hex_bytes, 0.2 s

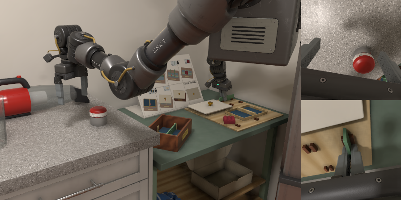R 428 532 1652, 28 94 20, -58 0 82, 4. L -267 320 1003, 0 100 0, 46 0 89, 110. Base. Camera 1339, 0 31 95, 100 -1 0

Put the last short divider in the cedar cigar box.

7C080575C800800800FFF800800800800800800000800800800
